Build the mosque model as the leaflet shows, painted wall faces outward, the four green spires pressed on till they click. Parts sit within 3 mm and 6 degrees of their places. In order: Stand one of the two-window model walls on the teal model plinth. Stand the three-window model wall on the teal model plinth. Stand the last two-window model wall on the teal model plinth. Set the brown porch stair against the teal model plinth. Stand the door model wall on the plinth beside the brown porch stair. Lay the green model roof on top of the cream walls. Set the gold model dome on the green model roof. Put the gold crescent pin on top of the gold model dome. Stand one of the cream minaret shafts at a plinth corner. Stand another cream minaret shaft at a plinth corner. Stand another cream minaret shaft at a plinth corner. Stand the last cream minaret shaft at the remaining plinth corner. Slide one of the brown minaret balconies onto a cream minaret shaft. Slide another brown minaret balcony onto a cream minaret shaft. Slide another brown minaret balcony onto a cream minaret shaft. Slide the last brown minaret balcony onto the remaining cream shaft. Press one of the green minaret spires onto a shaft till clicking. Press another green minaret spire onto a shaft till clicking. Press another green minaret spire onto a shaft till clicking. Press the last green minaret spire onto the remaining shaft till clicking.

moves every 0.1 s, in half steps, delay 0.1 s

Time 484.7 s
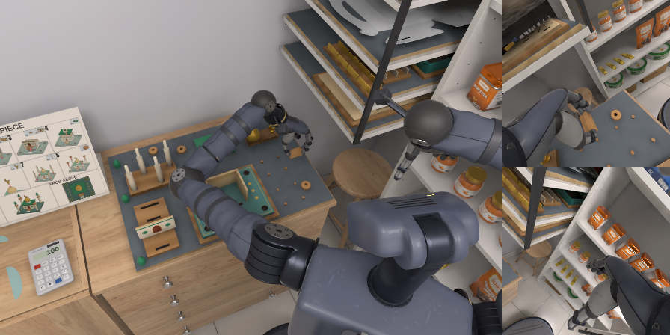C552 R591657380500600500579500562096t515488623i521606624m504606625r487607622l472604602e641612325 L540732449504599484403499475036t516478624i524431625m506424625r490457556l478459551e461708400

L497500470498536501500
L497502470500536500500
L495502471500538500500
L493502472498538501500
L493502472498538501500
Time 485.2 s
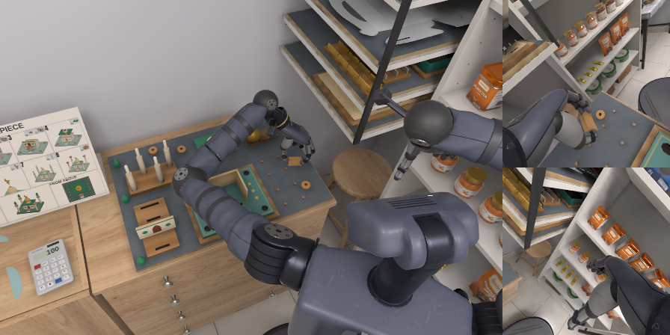C552 R591657380500600500579500562096t515488623i521606624m504606625r487607622l472604602e641612325 L538733441497599484401499510036t516478624i524431625m506424625r490457556l478459551e463709402

L492502473500538500500t498490498
L490500474500538500500
L490500474498538501500
L488502475498538501500
L487502477500538500500
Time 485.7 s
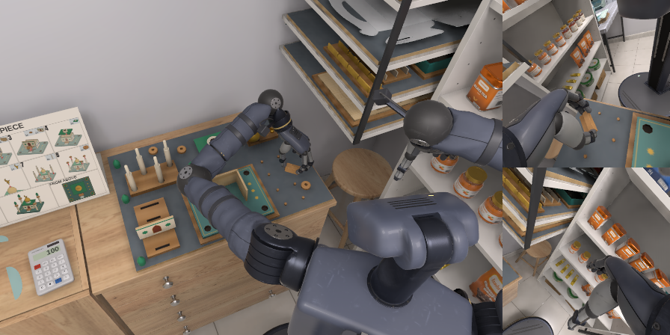C552 R591657380500600500579500562096t515488623i521606624m504606625r487607622l472604602e641612325 L535733433491599486412499548036t514478624i524431625m506424625r490457556l478459551e466710404

L487502477500538500500e508496507
L487500477498536501500e501484506
L485500478498536501500e496474506
L483502479500538500500e494470505
L482502480500538500500e496468506
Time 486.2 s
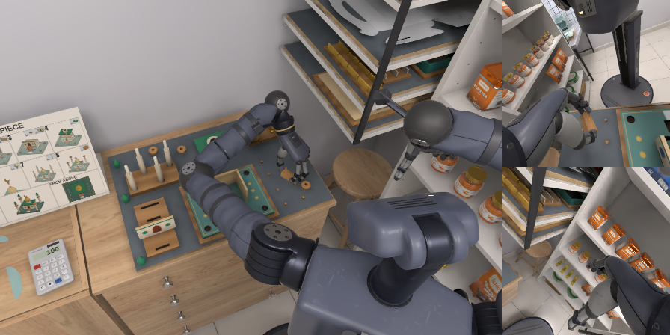C552 R591657380500600500579500562096t515488623i521606624m504606625r487607622l472604602e641612325 L531734428487599489432499573036t514478624i524431625m506424625r490457556l478459551e466706406

L480500481500538500500e495470504
L480500481500538500500e495470503
L478502482501536502500e495468503
L477502484500536500500e494470501
L477502484498538501500e496472502
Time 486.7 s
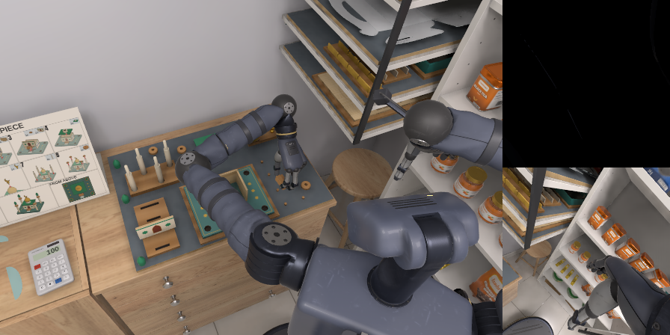C552 R591657380500600500579500562096t515488623i521606624m504606625r487607622l472604602e641612325 L525734423484599496465499594036t514478624i524431625m506424625r490457556l478459551e464697406

L475500485498538501500e499474503
L473500486500538500500e495482498
L473502486500538500500e491480495
L472502487500536500500e495468498
L472500487500536500500e491462495
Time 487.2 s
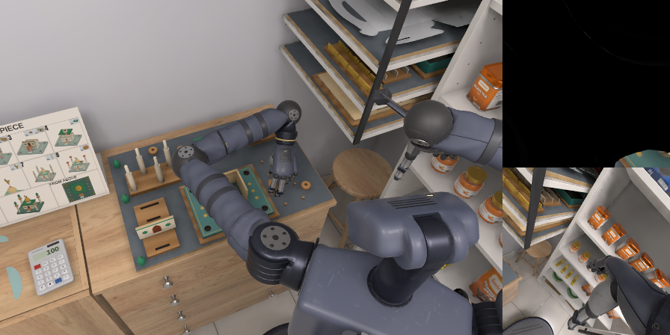C552 R591657380500600500579500562096t515488623i521606624m504606625r487607622l472604602e641612325 L518735419483599501497499600036t514478624i524431625m506424625r490457556l478459551e463690405

Re500500500 L472500487500538500500e490460494
Re498500501 L470502488501538502500e492460493
L471502490501538502500e491466491
L471500490498538501500t500491498m500509497e488470488
L470502488498536501500e487472486
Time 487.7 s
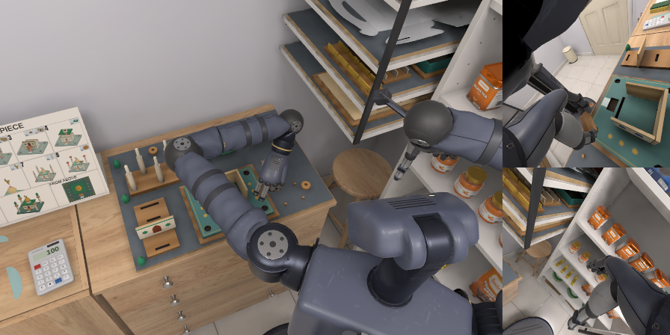C552 R591657380500600500579500562096t515488623i521606624m504606625r487607622l472604602e641612325 L510735416484598507533498594036t514478624i524431625m506424625r490457556l478459551e460681403

L470502488500536500500e489474485
L471504490500538500500e489478485
L471504490500538500500e485482483
L470504488501538502500e484486481
L470506488501538502500e481490478
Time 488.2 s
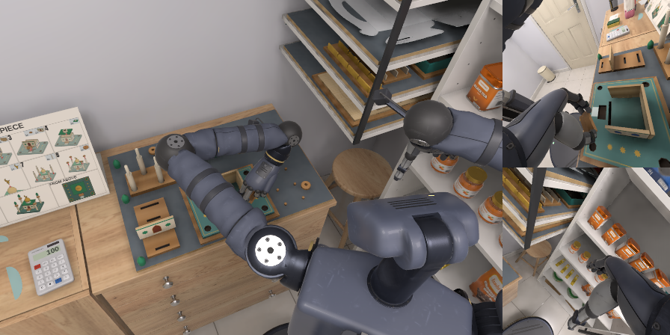C552 R591657380500600500579500562096t515488623i521606624m504606625r487607622l472604602e641612325 L502736414488599512564498577036t515478624i524431625m505425625r490457556l478459551e456675398

L470508488498536501500e480492476
L471508490498536501500e480496476
L471512490500538500500e478504473
L471522490500536500500e475512470
L478542491501528502500
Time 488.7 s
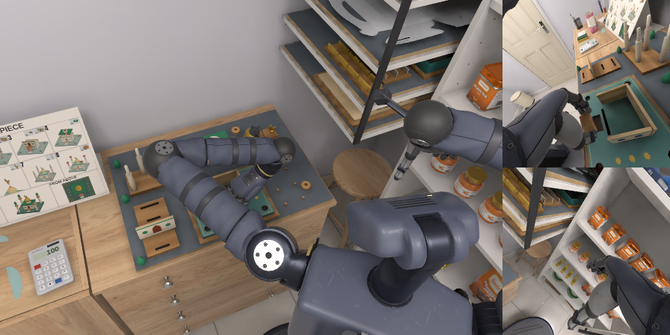C552 R591657380500600500579500562096t515488623i521606624m504606625r487607622l472604602e641612325 L494739411492599515587499550036t515478624i524431625m505425625r490457556l478459551e449676390

L486558493501518502500e488528493
L492556497500508500500e498528501
L498540501e505520506
L500520500e504510505
L502506499e501504502
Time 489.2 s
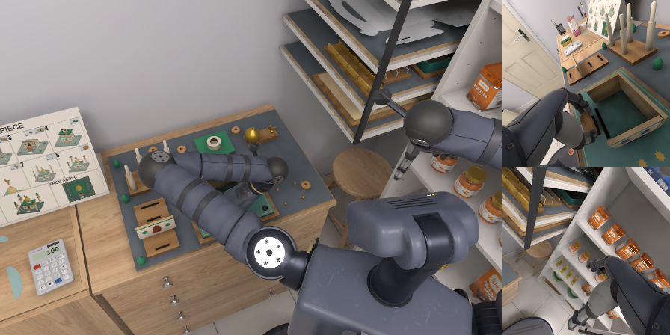C552 R591657380500600500579500562096t515488623i521606624m504606625r487607622l472604602e641612325 L491752410494598516592499539036t515478624i524431625m505425625r490457556l478459551e448681390

hold
hold
hold
L499500503500502500500
L500502504502504499500
L500502504
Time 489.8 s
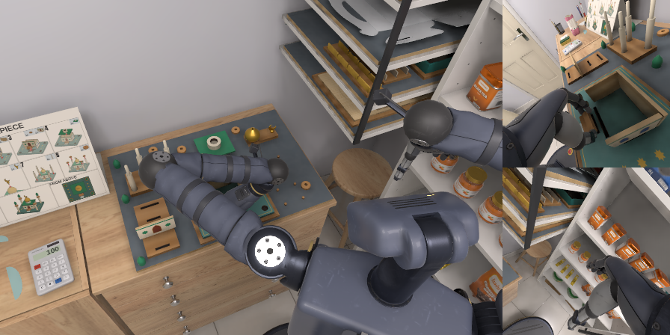C552 R591657380500600500579500562096t515488623i521606624m504606625r487607622l472604602e641612325 L491752410495598517592498538036t515478624i524431625m505425625r490457556l478459551e448681390

L501504502
L500506500
L500510500
L500510500
L500510500
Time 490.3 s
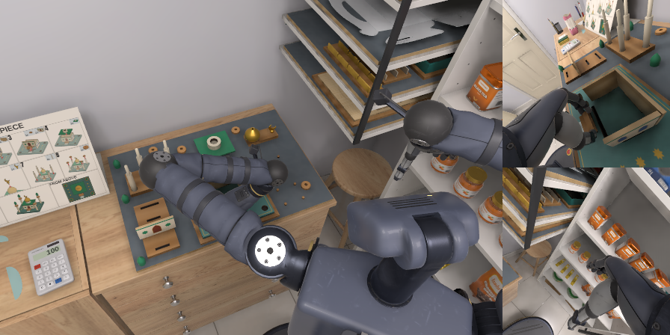C552 R591657380500600500579500562096t515488623i521606624m504606625r487607622l472604602e641612325 L491754411495598517593498538036t515478624i524431625m505424625r490457556l478459551e448682391

L500512500
L500498500
Lt502491499
hold
hold
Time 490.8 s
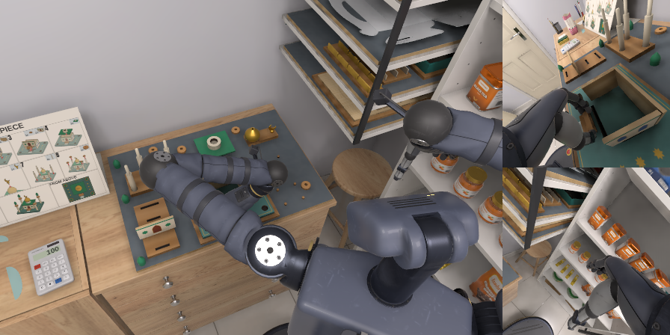C552 R591657380500600500579500562096t515488623i521606624m504606625r487607622l472604602e641612325 L491754411495598517593498538036t514478624i524431625m506424625r490457556l478459551e448682391

hold
hold
hold
L500504500498502501500
L500508500
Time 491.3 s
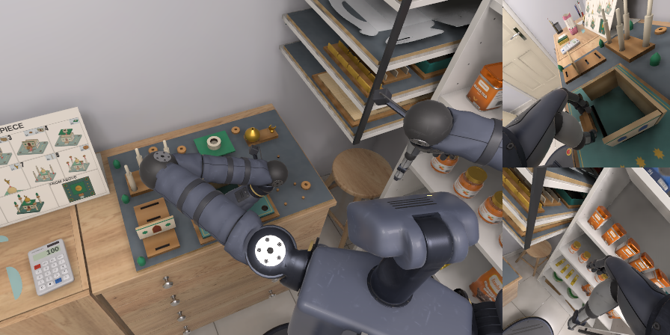C552 R591657380500600500579500562096t515488623i521606624m504606625r487607622l472604602e641612325 L491755411495598517593499537036t515478624i524431625m506424625r490457556l478459551e448682391

L501512502498502501500
L501512502498502501500
L500508500
Lt501490498i500499500m500508499
hold
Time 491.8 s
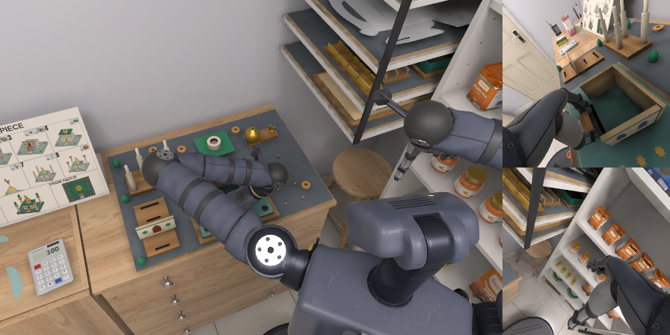C552 R591657380500600500579500562096t515488623i521606624m504606625r487607622l472604602e641612325 L492756411494599516593500536036t515478624i524430625m506424624r490457556l478459551e449682392

hold
L500500500
hold
hold
hold
L500500500
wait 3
L500500500500500500500t501493499i500501500m500506499
Lt500498500i500501500m500502500
Lt500501500i500499500m500499500
Lt500502500i500497500m500498500
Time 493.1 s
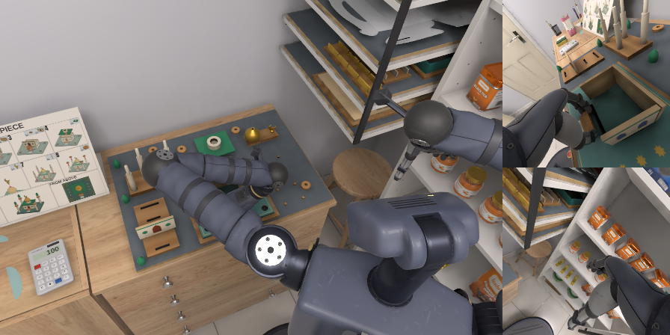C552 R591657380500600500579500562096t515488623i521606624m504606625r487607622l472604602e641612325 L492756411494599516593500536037t515479624i524430625m506423625r490457556l478459551e449682392

Lt500503500i500495500m500496500
Lt500505500i500494500m500495500
Lt500507500i500492500m500492500r500501502l500501504
Lm501493500r500502506l500501503
Lm501494500r500501504l501502506
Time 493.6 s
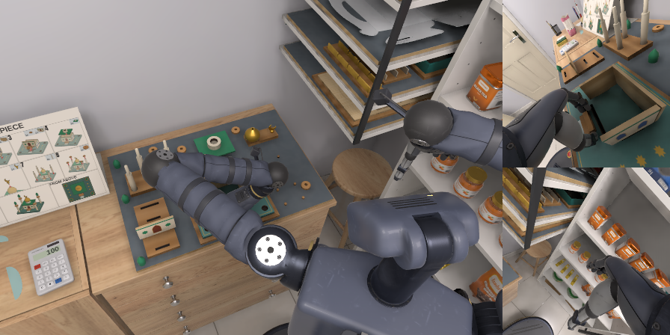C552 R591657380500600500579500562096t515488623i521606624m504606625r487607622l472604602e641612325 L492756411494599516593500536052t514486624i524422625m506416625r490458557l478459553e449682392

Lr500503504l501501504
L500496500i500499500r500502504l501501504
L500482500m500500501l500500502
L500464500m500504500
L500452500m500506500r500499502
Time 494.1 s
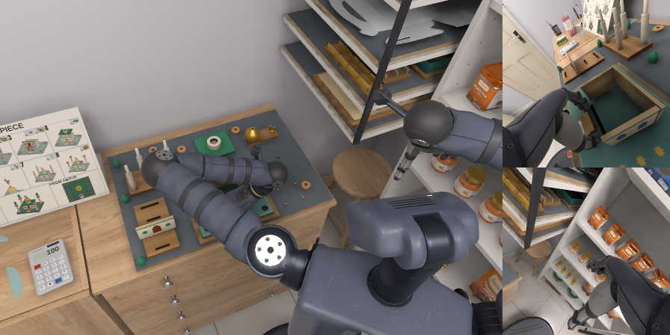C552 R591657380500600500579500562096t515488623i521606624m504606625r487607622l472604602e641612325 L491754411494599516593500536057t514488624i524419625m507413625r490461564l479461559e448682390

L499444498m500505500e488488484
L500442500e495470489
L501440502e501452493
L503446501e504448494
L502470499e503470496
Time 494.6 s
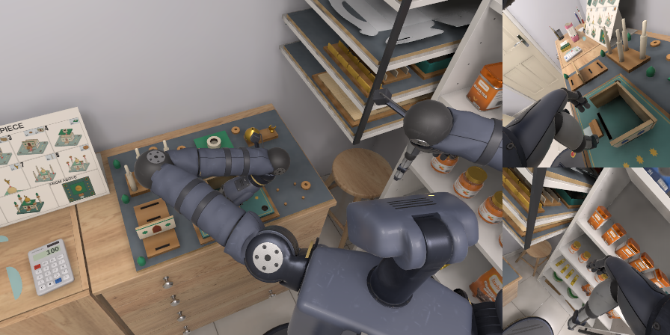C552 R591657380500600500579500562096t515488623i521606624m504606625r487607622l472604602e641612325 L491738411495599516593499536054t514488624i524419625m507418625r490460566l479461559e447673387

L500490500e502490499
hold
hold
hold
hold
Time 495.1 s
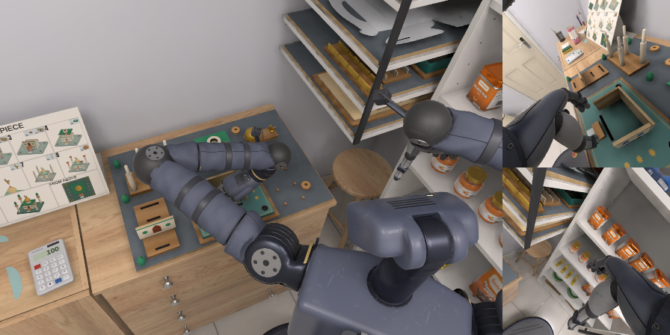C552 R591657380500600500579500562096t515488623i521606624m504606625r487607622l472604602e641612325 L491736411494599516593500536054t514488624i524419625m507418625r490460566l479461559e447672387

B500500505
B500500517
B500500533
L497502499 B500500548
R496500500 B500500559
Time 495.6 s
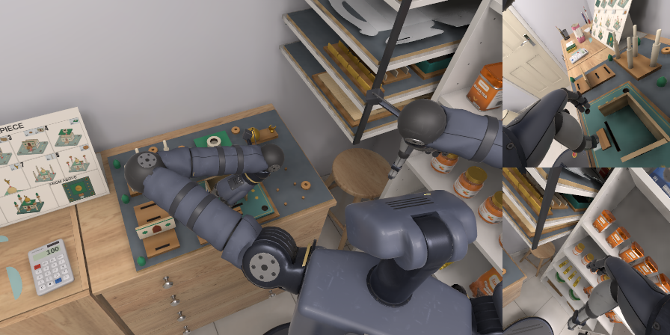C552 R584657382500600500573500568096t515488623i521606624m504606625r487607622l472604602e639612332 L482736404493599515590500544054t514488624i524419625m507418625r490460566l479461559e440672377

L499502498 B500500567
B500500570
B500500568
B500500561
B500500551
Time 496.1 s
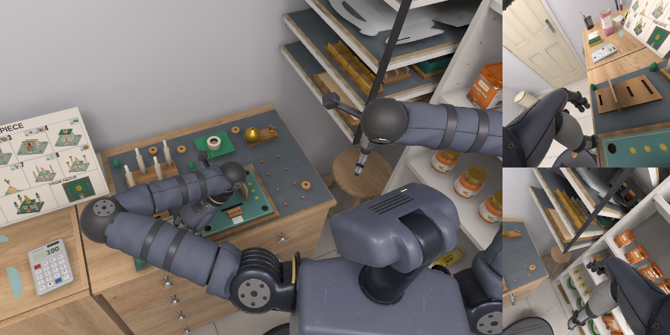C552 R563657386500600500554500584096t515488623i521606624m504606625r487607622l472604602e629612351 L460736382489599513576500565054t514488624i524419625m507418625r490460566l479461559e426672345

B500500538
B500500523
L503498501
R504500500
L501498502
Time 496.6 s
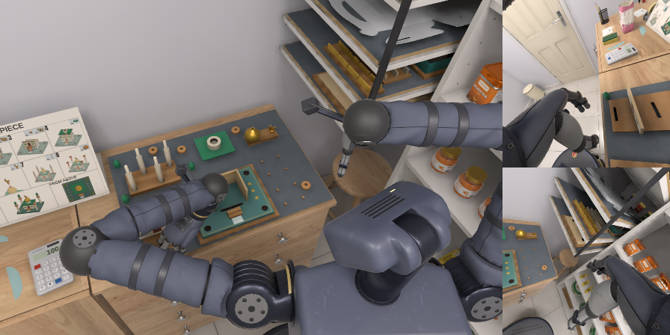C552 R557657386500600500547500588096t515488623i521606624m504606625r487607622l472604602e625612356 L454736374488599512571500571054t514488624i524419625m507418625r490460566l479461559e423672334

hold
hold
hold
hold
hold
L508490507500496500500t501494500i500507500m500507500
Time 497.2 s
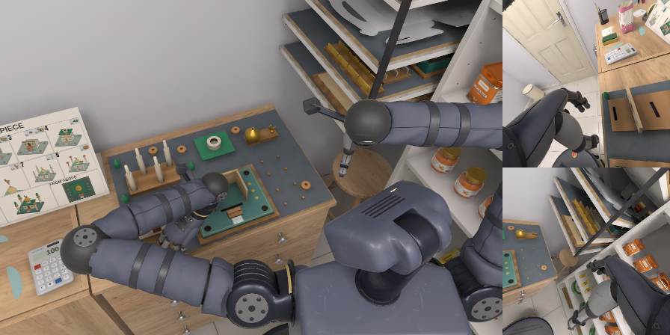C552 R557657386500600500547500588096t515488623i521606624m504606625r487607622l472604602e626612356 L454736374488599512571500570054t514488624i524419625m507418625r490460566l479461559e423672335

L514484515497490499500t501488500i500512500m500512500e511478528
L524486531497480499500t500489500i500512500m500512500e520472550
L535490545497472499500t500490500i500511500m500512500
L543496553495468498500t500491500i500504500m500505500
L544500554494466496500t500497500i499504500m500505500
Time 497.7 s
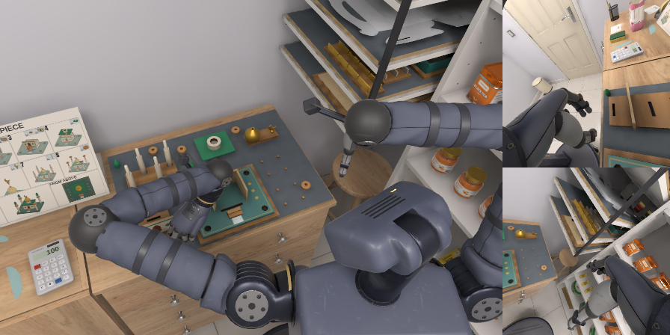C552 R557657386500600500547500588096t515488623i521606624m504606625r487607622l472604602e626612356 L460733382487599508558501581025t515474624i524434625m507434626r490460566l479461559e430663350

L540502552496466495500t500496500m500502500
L534502548497466495500t500497499m500503499
L520502541497466495500t500498500i500501500m500501500e526492536
L506502535496466495500t500497499i500501500m500502499e516500524
L491502527498466496500t500501500i500499500m500499500e499514507
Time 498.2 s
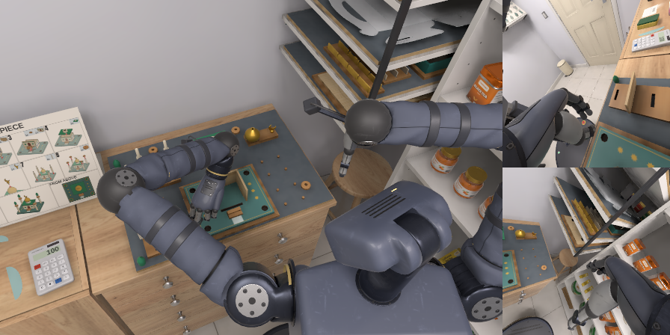C552 R557657386500600500547500588096t515488623i521606624m504606625r487607622l472604602e626612356 L469733395490599498526504597016t515469624i523437625m506438625r490460566l479461559e438660363

L477502518498464496500t500501500i501500500e484530494
L461502507497464495500
L447504501497466495500i500501500
L433504494497466495500
L423502488497466495500
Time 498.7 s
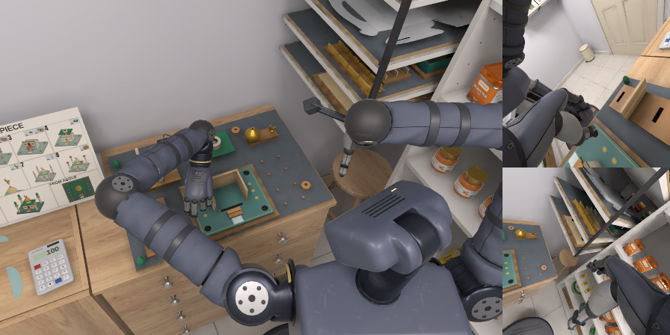C552 R557657386500600500547500588096t515488623i521606624m504606625r487607622l472604602e626612356 L459734398495600494496506600017t515469624i524437625m507437625r490460566l479461559e432667358

L417504484498466496500
L416504482500466496500
L418508482500468496500
L429512485498472496500
L458520491499484498500
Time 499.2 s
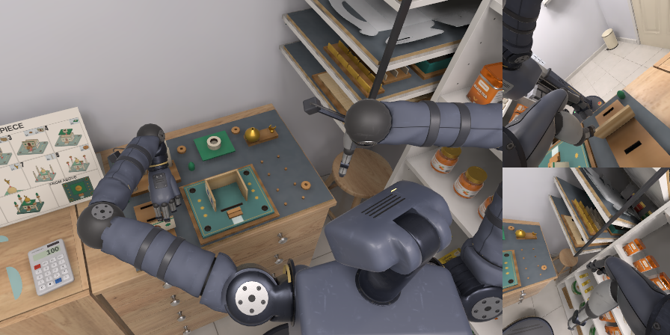C552 R557657386500600500547500588096t515488623i521606624m504606625r487607622l472604602e626612356 L436736393504600492463509593017t515469624i524438625m507437625r490460566l479461559e426674346

L486528498500494500500
L498520501
hold
hold
hold
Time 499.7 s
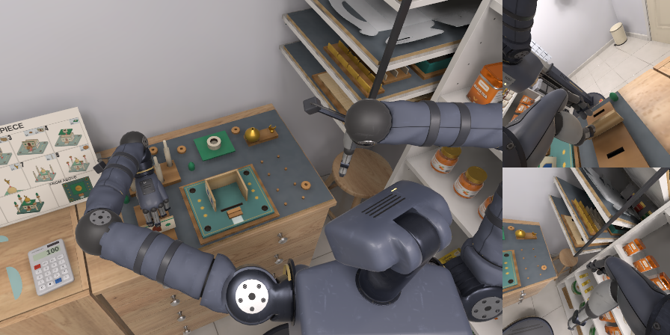C552 R557657386500600500547500588096t515488623i521606624m504606625r487607622l472604602e626612356 L434740392504600492461509591017t515469624i524438625m507437625r490460566l479461559e425676346

L502510499
L502520499501502502500
L500530500e499516503
L500534500e498522501
L500530500
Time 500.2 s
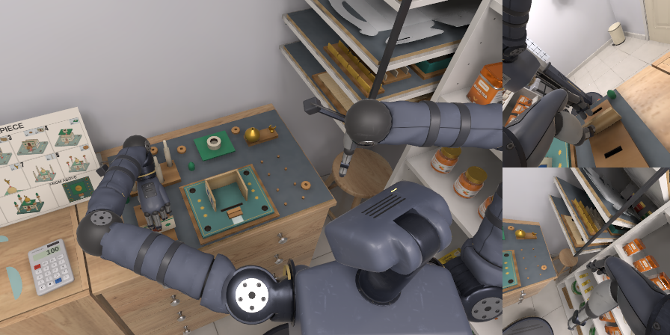C552 R557657386500600500547500588096t515488623i521606624m504606625r487607622l472604602e626612356 L434747392503600492461508592017t515469624i524438625m507437625r490460566l479461559e425679347

L500520500
L500510500
hold
hold
Lt500497500i500503500m500504500
Lt500496500i500504500
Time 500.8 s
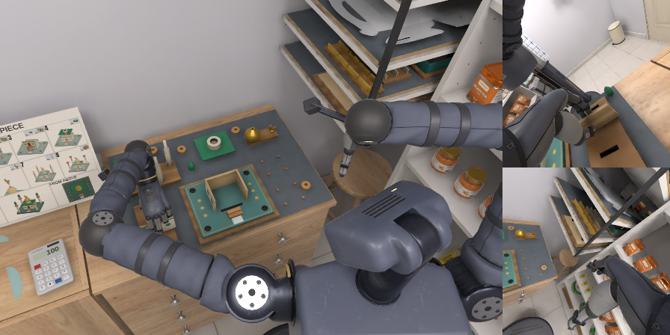C552 R557657386500600500547500588096t515488623i521606624m504606625r487607622l472604602e626612356 L434749392503600492461508592016t515469624i524438625m507438625r490460566l479461559e425680347

Li500504500m500505500
Lt500497500i500504500m500505500
Lt500497500i500504500m500505500
Lt500497500i500504500m500505500
Lt500496500i500505500m500505500
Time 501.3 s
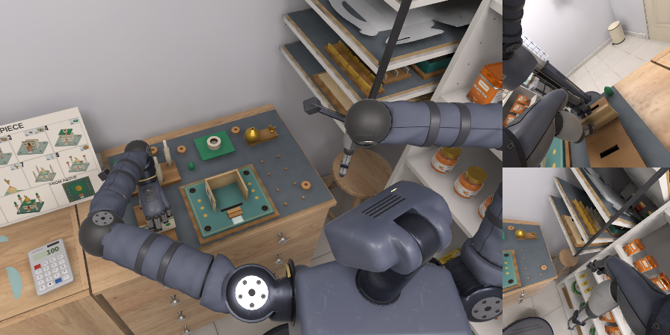C552 R557657386500600500547500588096t515488623i521606624m504606625r487607622l472604602e626612356 L434749392503600492461508592005t515464624i524444625m507445625r490460566l479461559e425680347

Lt500501500i500505500m500499500
Lt500496499i499501500m499502499
Lt500491497i499501498m499504498r500500498l500500499
Lt501486495i499503497m499506497r500500497l501500497
Lt501488496i499504498r500500497
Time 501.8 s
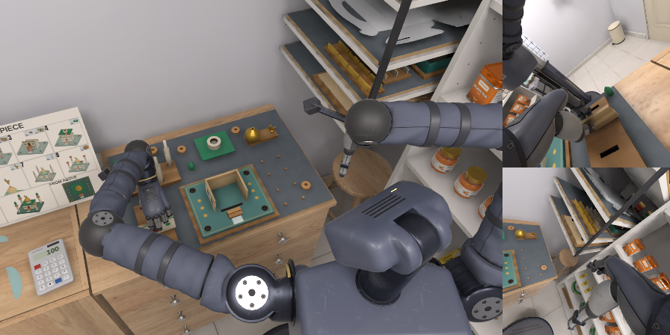C552 R557657386500600500547500588096t515488623i521606624m504606625r487607622l472604602e626612356 L434749392503600492461508592002t515463624i524446625m506446625r490460565l478461559e425680347

L502498499i499505498m500506497r500500497l501499497
L502486499t501490497r500500497
L502472499r500500497l500500498
L505456497508500503500r500500497l500500498
L516448497514500507500
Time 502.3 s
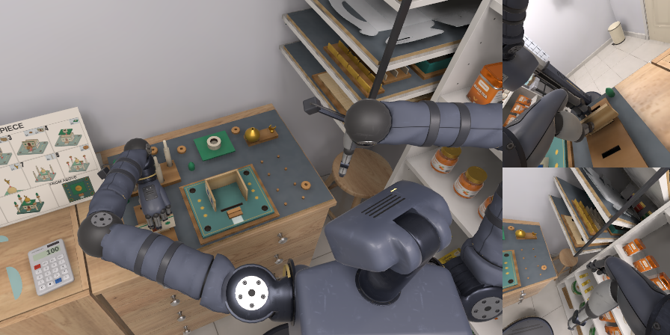C552 R557657386500600500547500588096t515488623i521606624m504606625r487607622l472604602e626612356 L434745392503600493461508592002t515463624i524446625m506446625r490460560l479460554e425679345

L547452495r500499498l500499498
L575464495503500501500
L593482500497500499500e507482514
L600496505492500497500r499499499l500499499
L600502514491500495500
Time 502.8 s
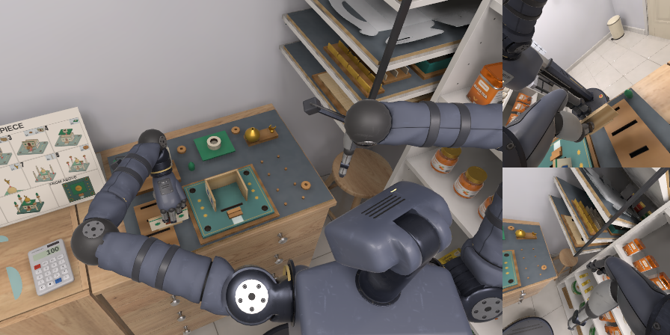C552 R557657386500600500547500588096t515488623i521606624m504606625r487607622l472604602e626612356 L451736392500600498462502592002t515463624i524446625m506446625r491459558l479459552e425676346

L597504522493498495500
L594502535494498496500i499505499r500499499
L590502545e543482577
L585504557e551484580
L579504562499500498500e557488577
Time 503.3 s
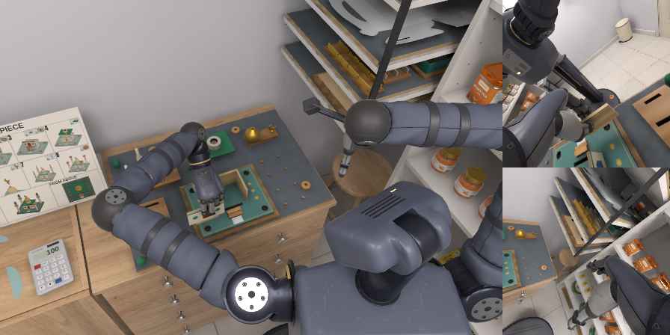C552 R557657386500600500547500588096t515488623i521606624m504606625r487607622l472604602e626612356 L476736401502600492461508592002t515463624i524446625m506447625r490458556l478458551e436672365

L569508560e555498569
L556514548e549502556
L531522527
L509526509
L500518500
